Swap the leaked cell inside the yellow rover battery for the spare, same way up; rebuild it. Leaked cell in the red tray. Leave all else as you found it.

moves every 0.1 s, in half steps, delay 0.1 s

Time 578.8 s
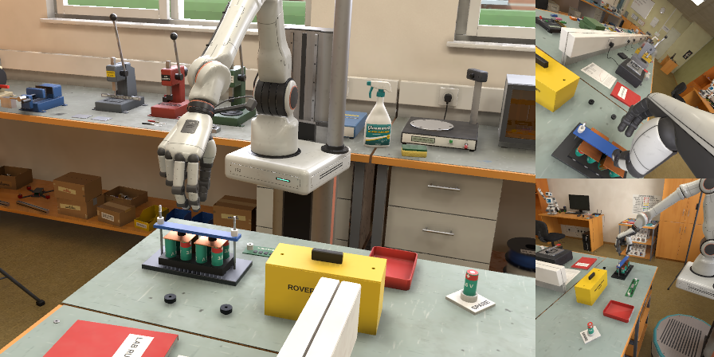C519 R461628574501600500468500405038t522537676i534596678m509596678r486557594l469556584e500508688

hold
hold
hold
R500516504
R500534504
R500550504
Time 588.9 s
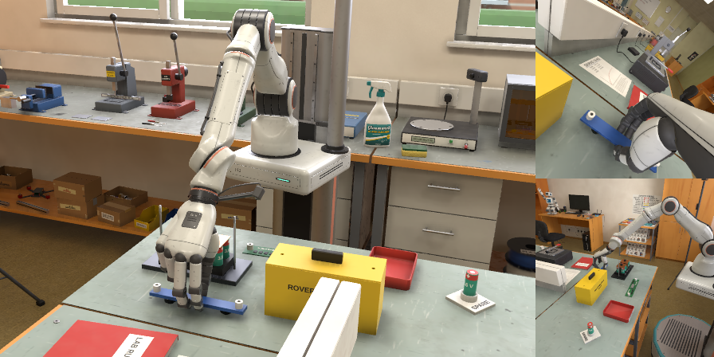C519 R466665529499600501470500405023t522545676i533590678m509589678r485561580l469559572e492538642

R499498502
hold
R501498503
hold
hold
hold
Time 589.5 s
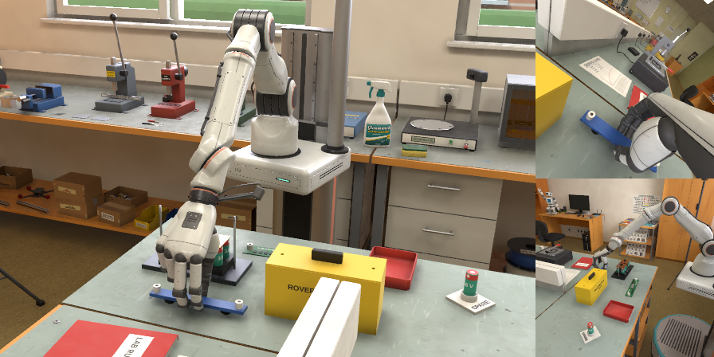C519 R466665529499600501470500405023t522545676i533590678m509589678r485561580l469559572e492538642

Rt500515495
Rt500507498i500497499m500496499
Rt500499500i500501500m500501500
hold
Rt500499500i500502500m500502500
Rt500498500i500502500m500502500
Rt500497500i500503500m500503500
Rt500494500i500505500m500504500r500498506l500499502
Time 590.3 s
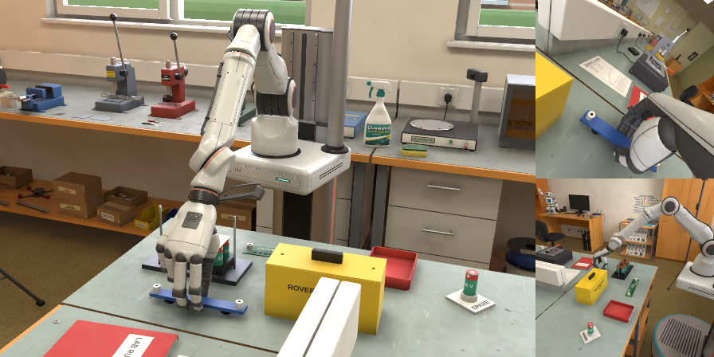C519 R466665529499600501470500405029t522543677i534593678m509592678r485561580l469559572e492538642

Ri500503500r500498505l501497508
Rr501496506l500498505
Rr501499507l501497505
R498494503r501499506l501498504
R498492503r500500506
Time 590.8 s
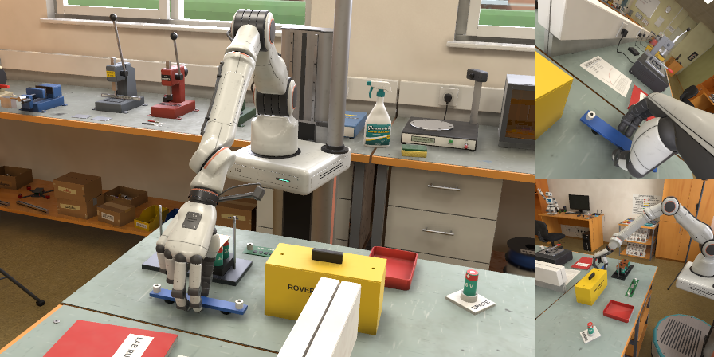C519 R466665529499600501470500405037t522537676i534596678m509596678r486557589l469556579e492538642

R499486502
R501480503r499500502l501500502
R501474503
R501472503r500500501l500501502
R499478502
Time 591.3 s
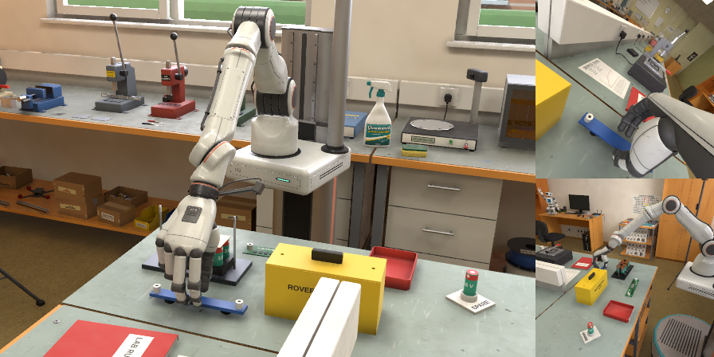C519 R466661529499600501470500405037t522537676i534596678m509596678r486557593l470555583e493536644

R499486502
hold
hold
R499496502
R499484502
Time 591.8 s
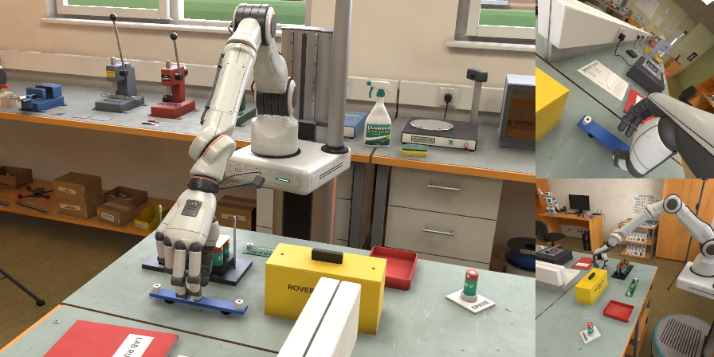C519 R466658529499600501470500405037t522537676i534596678m509596678r486557594l470555584e493535645

R501466503
R500442504
R501426503
R499414502
R499412502
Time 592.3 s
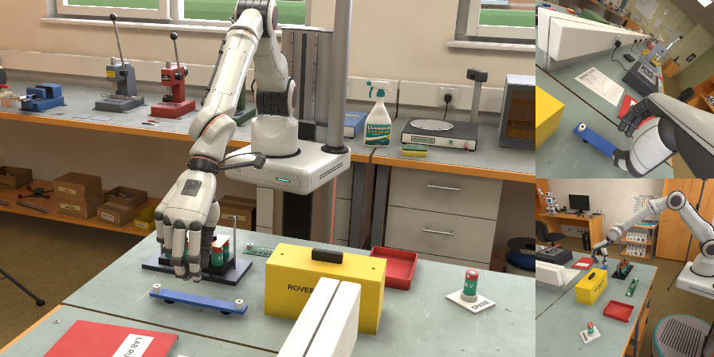C519 R466643529499600500470500405037t522537676i534596678m509596678r486557594l470555584e494529651

R499418502
R501430503
R499446502
R499460502
R498474503
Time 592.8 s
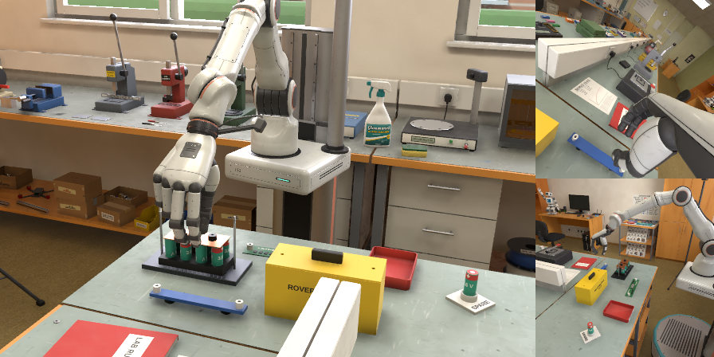C519 R466626529499600501470500405037t522537676i534596678m509596678r486557594l470555584e495525656

R501480503
hold
R499496502
R498498503
hold
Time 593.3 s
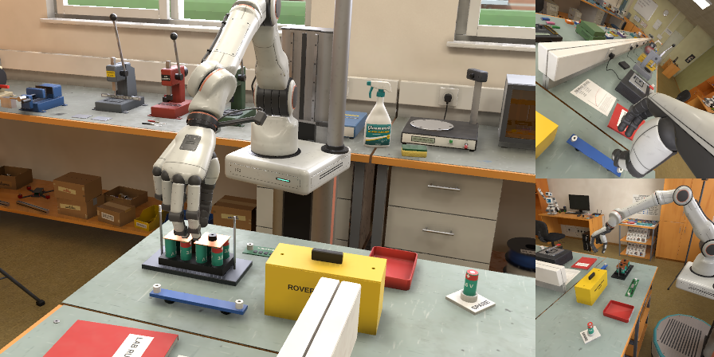C519 R466624529499600501470500405037t522537676i534596678m509596678r486557594l470555584e496524656

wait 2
Rt500498500i500503501m500499499
Rt499487503i498515504m499488492
Rt499469503i495534503m498473469
Rt500458500i492540499m499471447
Rt501461496i493535495m501483444
Ri493519495m502493462
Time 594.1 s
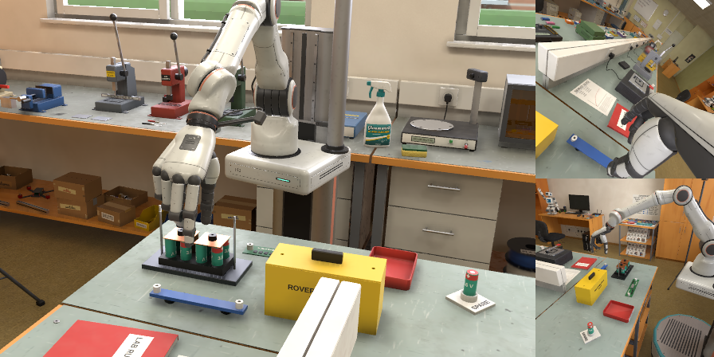C519 R466624529499600501470500405078t521501679i527635680m507565633r486557594l470555584e496524656

Rm501499484
Ri497502499m500498493
hold
hold
hold
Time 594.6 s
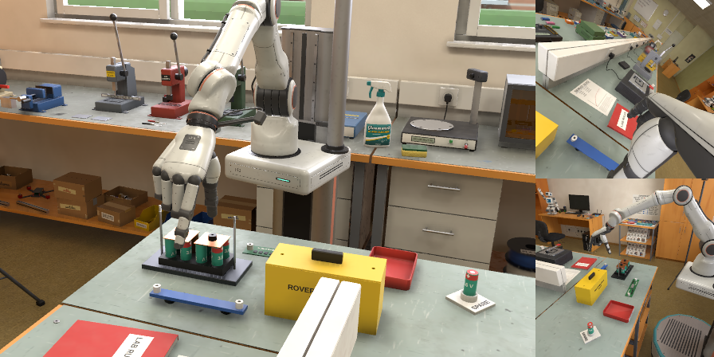C519 R466624529499600501470500405099t522484675i522649676m509561605r486557594l470555584e496524656

hold
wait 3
R493498519500492500500t500503501i500490502
R488500539500482500500t500509501i500484502
R483498553498476499500t500511501i500484501
R481498556498474499500t500512500i500489500
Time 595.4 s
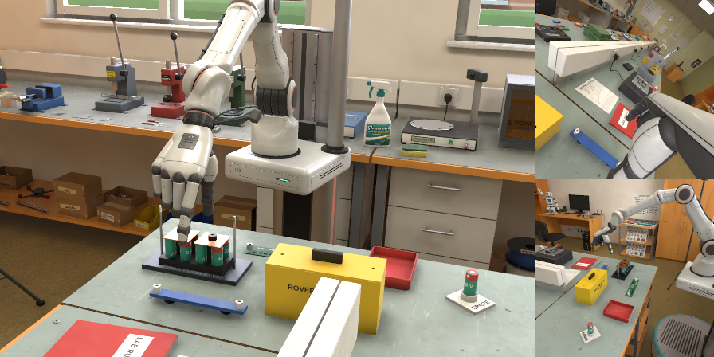C519 R464624535498600500481500402083t522493677i522633678m509561605r486557594l470555584e494521661

R480500558500474500500t500511500i500489500
R480502558501472498500t500512500i500488500
R480500560502472497500t500513500i500489500
R480500560501472498500t500512500i500489496
R481500559501472498500t500511500i500488488
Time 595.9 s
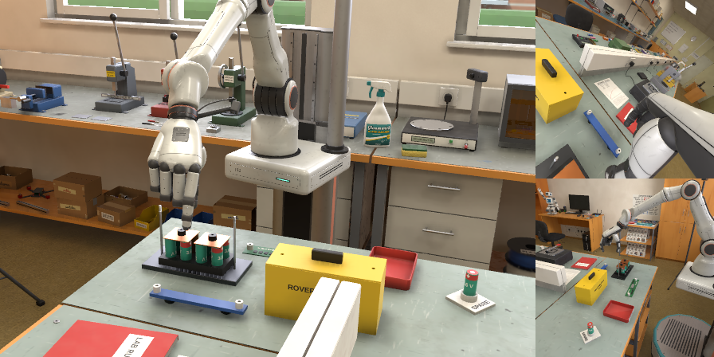C519 R460625551498600500507500400055t522512677i522615677m509561605r486557594l470555584e491516670

R481502559502474497500t500510498i501488482
R481502559502474497500t500510492i502489483
R481502559501472498500t500511484i502490490
R480500558503472499500t500508484i501492496
R481502559503472499500i500497500
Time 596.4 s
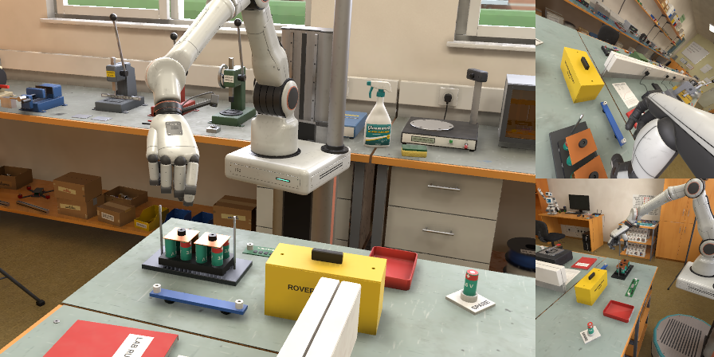C519 R455625566499600499533499405028t522529662i524596656m509561605r486557594l470555584e488515675

R483506553501474498500t501507492i500497500
R486512547502478497500t502508497i500499500
R491520534504484498500t500502501i500496498m500501499r500500499
R494524522503490499500t500498499i500499500m500501500r499500500
R497524512t500500498
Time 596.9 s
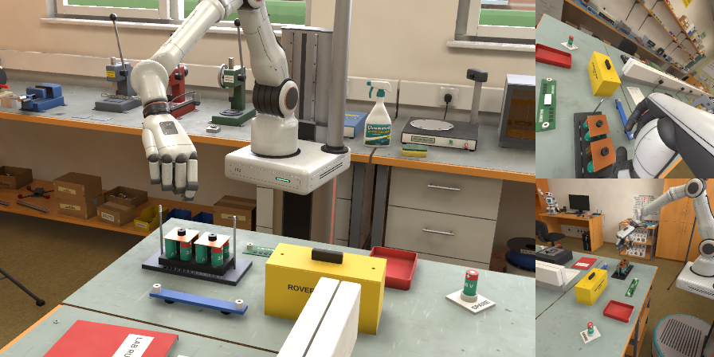C519 R452629576500600499549499413022t523534657i524593656m509562604r486557594l470555584e484515676

R498518508m500500501
R500512504t501506499
R501506503t501505499i501496498m500500499r501500499l501500499
R501502503500498500500t501503500i500499500m500500501r501500500l501500500
Rt500502500i500497499m500501500r500500499
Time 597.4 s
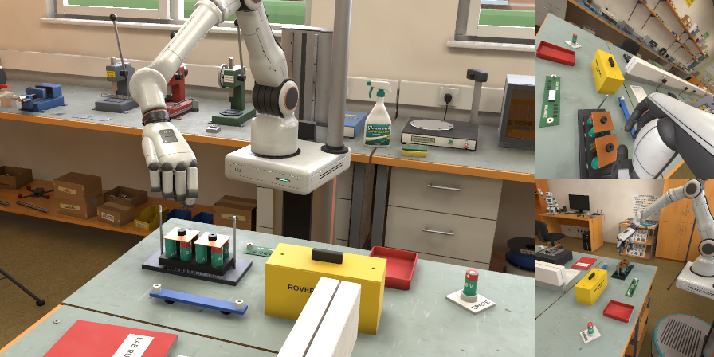C519 R452633577500600500550500413016t524540654i525592656m509562604r486557593l470555584e483516675

Rt501505498i501495498m500500496r500501496l500501497
Rt500500501i500501500m500500501r500500501l500500501
Rt500499501m500500502
Rl500500502
hold
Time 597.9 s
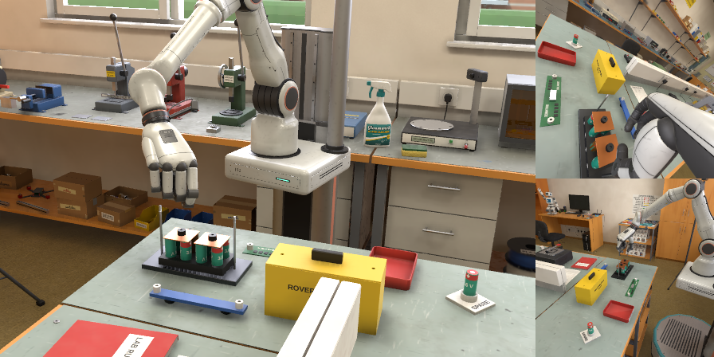C519 R452633577500600500550500413016t524540655i525593656m509562605r486557594l470556585e483516675

hold
R499518502l501500500
R499538502
R501554503
R502556501
R502552501
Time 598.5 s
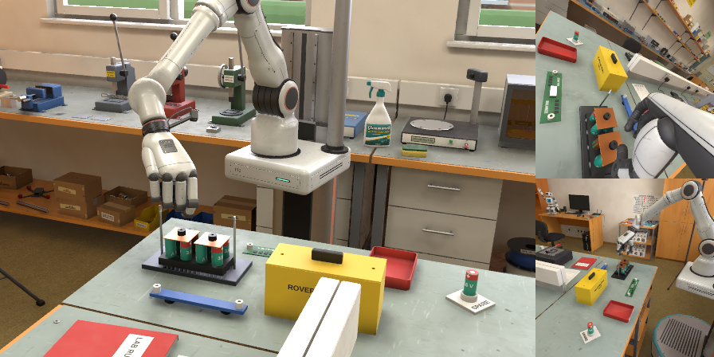C519 R452642577500600500550500413016t524540655i525593656m509562605r486557594l470556585e480519671

R501542503
R500528504
R501520503
R499512502
R501506503
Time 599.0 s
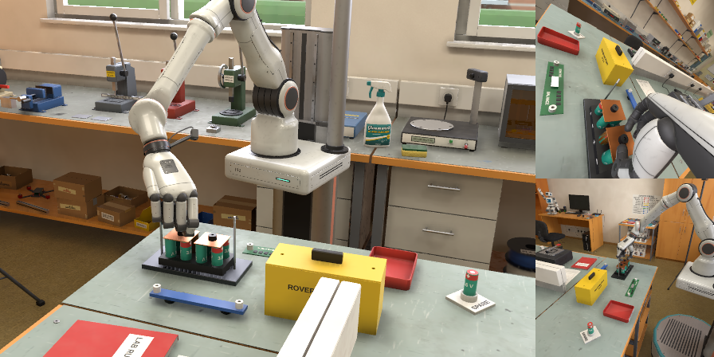C519 R452652577500600500550500413016t524540655i525593656m509562605r486557594l470556585e478522667

hold
hold
R500498500
hold
hold
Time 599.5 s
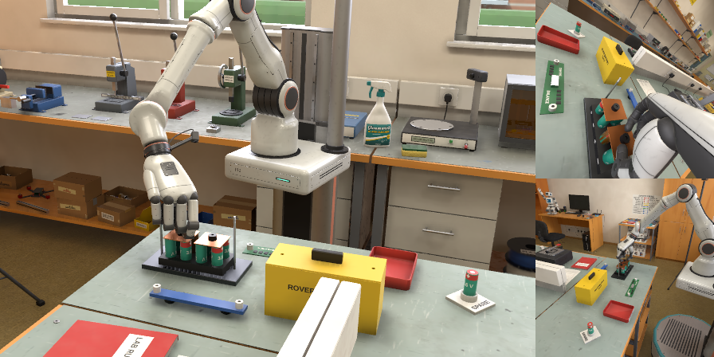C519 R452652577500600500550500413016t524540655i525593656m509562605r486557594l470556585e478522667

hold
Rt500505500i500495500
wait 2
Rt500502500i500495500
hold
Rt500502500i500495500
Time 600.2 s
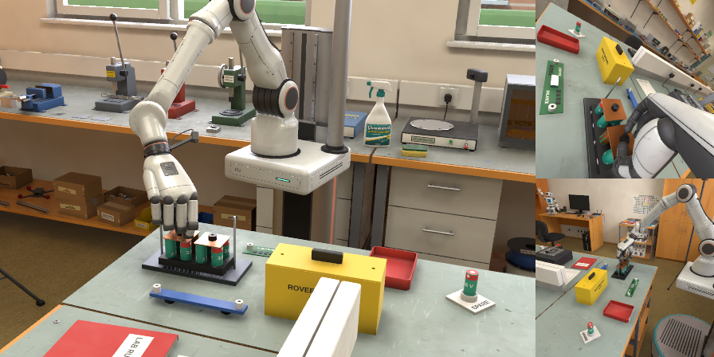C519 R452652577500600500550500413008t524545655i525587657m509562605r486557594l470556585e478522667

Rt500503500i501495500
Rt500499500i501495500
Rt500500499i500499499r500500499
Rt500503498i500497498m500500497r500501497l500500498
Rt501507497i501496497m500499495r500500496l500500496
Ri501495497r500500496l501500496
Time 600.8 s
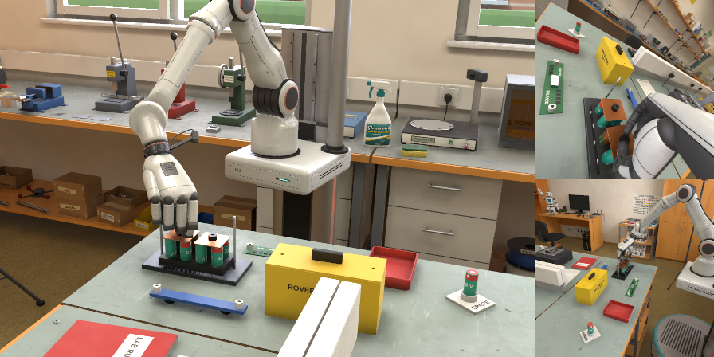C519 R452652577500600500550500413005t524546654i526583656m509562603r486557592l470556583e478522667

Rt501507498i501494498m500500495r500500496l501501496
Rm500500495r500500496l501501496
Ri501494498r500500496
R501494503m500500496r499501496l500501497
R501488503m500500496r499501496l500501497
